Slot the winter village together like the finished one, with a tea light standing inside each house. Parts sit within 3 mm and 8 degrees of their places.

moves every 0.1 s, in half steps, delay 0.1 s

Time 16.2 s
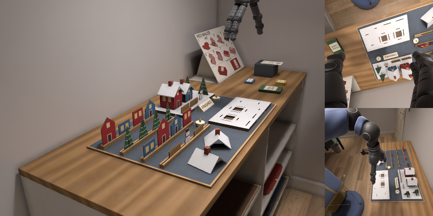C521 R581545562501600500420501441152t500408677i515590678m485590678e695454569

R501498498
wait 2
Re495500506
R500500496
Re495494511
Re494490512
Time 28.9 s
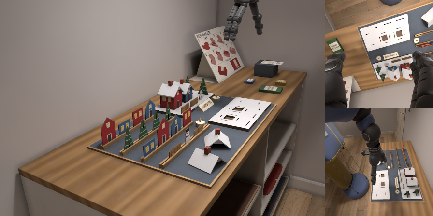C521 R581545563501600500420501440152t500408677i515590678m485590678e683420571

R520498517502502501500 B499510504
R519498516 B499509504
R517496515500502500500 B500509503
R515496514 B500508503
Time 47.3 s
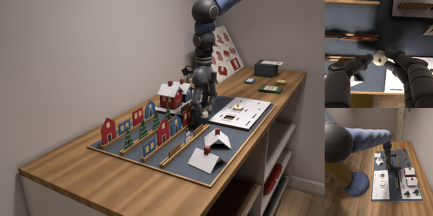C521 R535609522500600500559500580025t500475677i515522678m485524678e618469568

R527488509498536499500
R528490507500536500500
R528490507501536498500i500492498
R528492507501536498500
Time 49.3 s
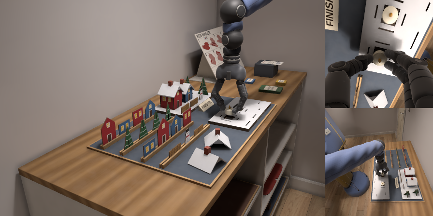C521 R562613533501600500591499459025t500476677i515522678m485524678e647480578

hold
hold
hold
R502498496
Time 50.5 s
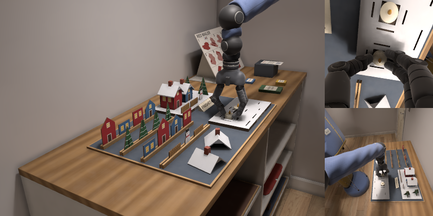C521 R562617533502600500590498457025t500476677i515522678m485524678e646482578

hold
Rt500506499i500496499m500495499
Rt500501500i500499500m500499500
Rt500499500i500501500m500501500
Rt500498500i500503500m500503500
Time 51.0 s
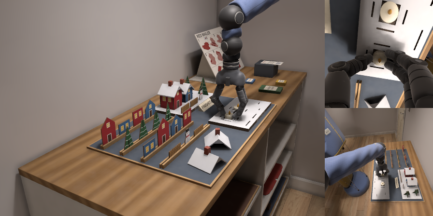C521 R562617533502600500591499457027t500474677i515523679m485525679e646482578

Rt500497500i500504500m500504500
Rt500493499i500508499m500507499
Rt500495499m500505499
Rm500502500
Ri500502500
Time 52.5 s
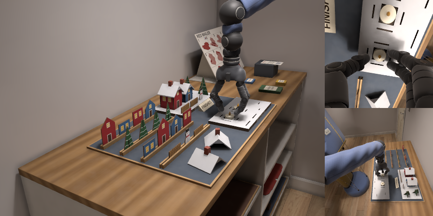C521 R562613533501600500591499458041t500468676i515531678m485531678e647480578

hold
R488474485502502501500t500503500i500498500m500496499e490484497
R471454469502506501500t500511500i500489500m500488499e472474493
R449452447501506503500t500511501m500489500e445478485
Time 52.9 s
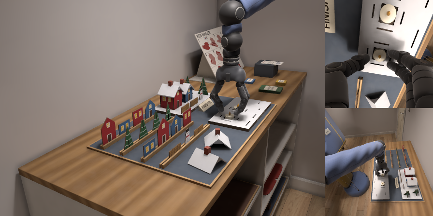C521 R562612532501600500590499457040t500468676i515531678m485530678e646479578

R433468430501506503500t500501500i500499500m500499500e421488478
R423484422501508503500t500504498i500497499m500496499e408498473
R421496422501508503500t500502500i500500501m500499500e403508466
R422504424501508503500t500506499i500496499m500496499e405514465
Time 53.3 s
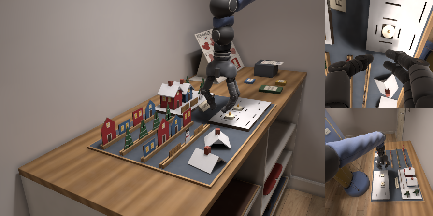C521 R548605519500600501588501452025t500476676i515524678m485522678e630475574

R428516425501508503500t500507498i500495499m500495499e412522466
R440522438503506504500t500500501i500497500m500499500e424524468
R455532452503506504500t500500501i500500501e445530476
R471532469t500503500i500498500m500498500e465530485
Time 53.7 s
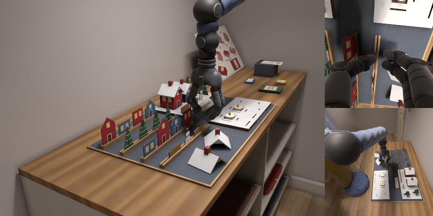C521 R533608505498600502585503448013t500483675i515519677m485518677e610478566

R485530481499502502500t500499501i500500501m500501501e485526495
R494526490e496522500
R499518497
R501508498t500498500
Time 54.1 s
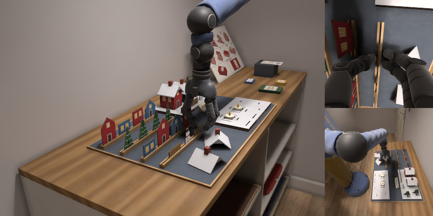C521 R529616500497600502584503446016t500481677i515519679m485519678e604483563

hold
hold
hold
Rt500505500i500494500m500496500
Rm500495500
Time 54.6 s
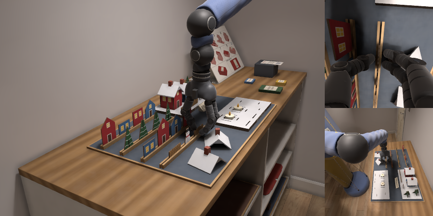C521 R529617500497600502584503446017t500479677i515519679m485519678e604484563

Rt500505500i500493499m500495500
Rt500505500i500493499m500495500
Rt500505500i500494500m500495500
Rt500505500i500495500m500495500
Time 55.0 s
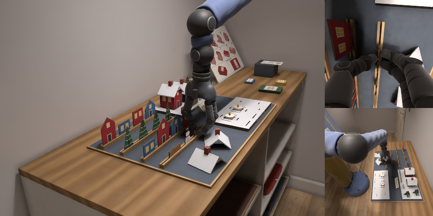C521 R529617500497600502584503446005t500485677i515512678m485513678e604484563

Rt500501500i500499500m500498500
Rt500509495i500492496m500494497
R499494497t500519490i500485492m500487493
R499476497t500525486i500480490m500482491
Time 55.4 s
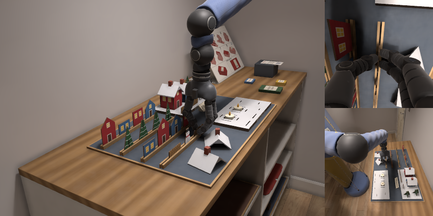C521 R529617500497600502584504446000t500488677i515510678m485510678e604484563

R505456498
R534442508498500499500
R564440519497502496500
R587452527498500495500e580470536
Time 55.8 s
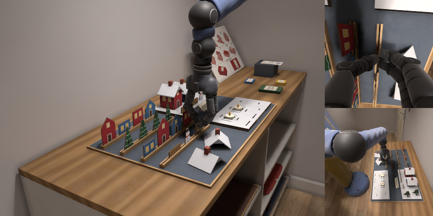C521 R531609501498600502584503446000t500490676i515509678m485509677e608479565

R599468530496500494500e589476536
R604482533496500494500
R604492533496500494500
R604504533497500492500
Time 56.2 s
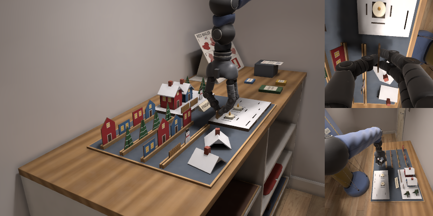C521 R551602508500600500584500445000t500490676i515509678m485509677e627474572

R601514531497500492500
R586528526496500494500e579518520
R566536520496500494500
R537536512
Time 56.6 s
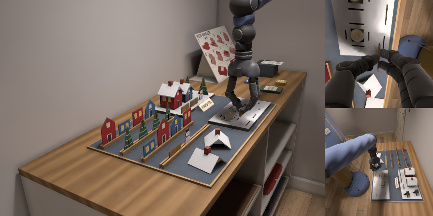C521 R572605515504600497584495446000t500490676i515509678m485509677e646477578

R513532502
R501518498
hold
hold
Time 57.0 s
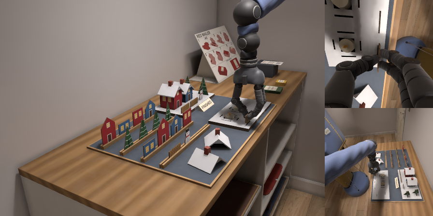C521 R577612517506600496584492446000t500490676i515509678m485509677e649481579

hold
R502498496
R501502498504500502500
R499504497505502503500
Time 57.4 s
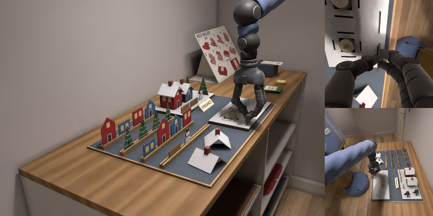C521 R577612517506600496584493446000t500490676i515509678m485509677e649481579

R499504497
R502504496502500501500
R501506498
R501508498t500523488i500480490
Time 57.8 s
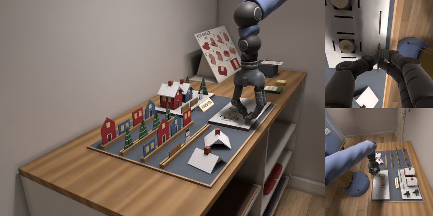C521 R577613517505600499583495445000t500490676i515509678m485509677e648482579

R501510498
R502510496
R500508496
hold
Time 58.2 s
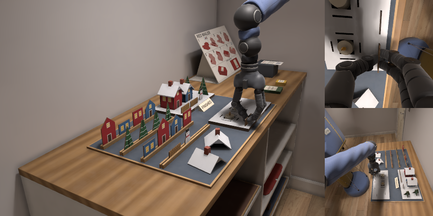C521 R577615517505600499583495445000t500490676i515509678m485509677e648483579

hold
Rt500516492i500486493m500488494
R500498496t500505498i500496498m500496499
Rt500499500i500501500m500501500
R501494498t500498500i500502500m500502500
R501480498t500497500i500503500m500503500
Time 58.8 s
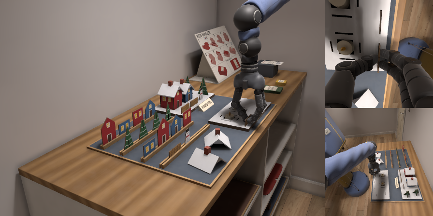C521 R577616517505600499583495445000t500488676i515510678m485511678e648483579

R496462494t500496500i500505500m500504500e506474501
R476446477t500493500i500507500m500506500
R451438459502500501500m500506500
R431450447502500501500
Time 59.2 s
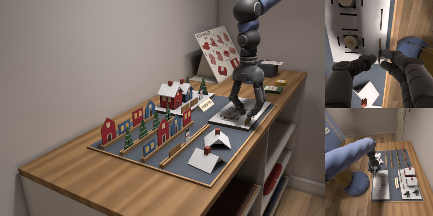C521 R574607514504600499583496445011t500482676i515516678m485516678e646478578

R420462441501500503500e413480472
R416474437501500503500e408484469
R416478437501500503500e409490467
R416482435501498503500e407494462
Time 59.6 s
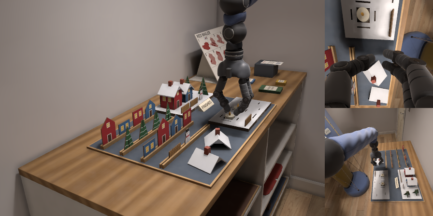C521 R557600502503600500583497445016t500480676i515518678m485519678e628473573

R416488435503498504500e410500461
R415492434503500504500e410504456
R415494434500500504500e417506456
R415498434500500504500e419506452
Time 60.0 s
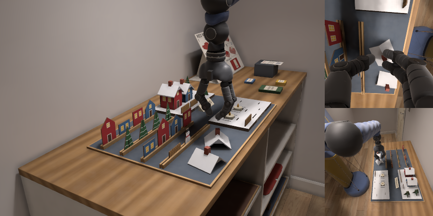C521 R538599489501600501584500445016t500480676i515518678m485519678e607472563

R416502437e419512447
R416508437503500504500e420516446
R417516438502500505500e424522443
R419528439e428526443
